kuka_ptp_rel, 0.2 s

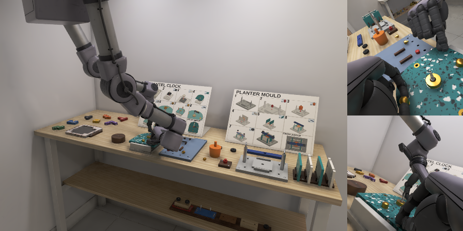R joints 7 -3 52 83 -68 -102, 358 2 53, 0 65 -76, 42 69 59, 0, tips 11 48 120, 20 47 124, 5 44 66, -12 42 59, -28 39 53. L joints 18 -5 53 34 -69 -74, 437 108 40, -19 -6 -98, -39 92 2, 0, tips 15 -35 107, 22 -56 108, 5 -45 63, -12 -43 56, -28 -40 51. Torso joints 790. Base. Camera -205 -932 511, 57 77 -28, 81 -59 2

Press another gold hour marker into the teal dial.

R: PTP_REL {A1 -0.05, A2 0.00, A3 0.07, A4 -0.01, A5 -0.01, A6 0.03}
R: SET_thumb({thumb_x 0.0, thumb_y 4.0, thumb_z -0.5})
R: SET_index({index_x -1.1, index_y -2.6, index_z -1.6})
R: SET_little({little_x 0.1, little_y -0.5, little_z 1.2})
L: PTP_REL {A1 0.22, A2 -0.33, A3 -0.61, A4 -1.18, A5 0.31, A6 0.46}
L: GRIP(0.0)
